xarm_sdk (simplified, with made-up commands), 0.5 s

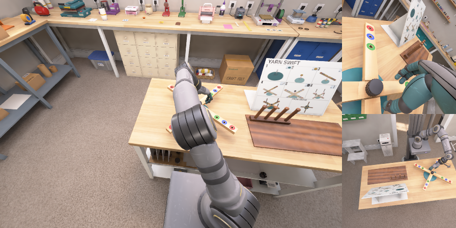R 514 79 135, 0 0 -100, 14 -99 0, 47, tips 12 9 104, 20 68 106, 5 68 105. Base. Head 8 52. Camera 14 170 644, 61 8 -79, 14 -99 0
arm.set_servo_cartesian([514.4, 79.3, 134.9, -179.9, -0.3, 8.2])
arm.set_gripper_position(492)
arm.move_thumb(12.1, 9.2, 104.4)
arm.move_index(19.7, 68.4, 105.5)
arm.move_middle(5.2, 68.5, 105.1)
base.move(0.0, 0.0, 0.0)
head.move(8.0, 52.0)

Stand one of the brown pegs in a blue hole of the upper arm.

arm.set_servo_cartesian([509.7, 77.3, 136.2, -180.0, 0.0, 8.1])
arm.set_gripper_position(485)
arm.move_thumb(12.4, 10.2, 104.4)
arm.move_index(19.7, 68.9, 105.5)
arm.move_middle(4.9, 69.2, 105.1)
base.move(0.1, 0.2, 0.0)
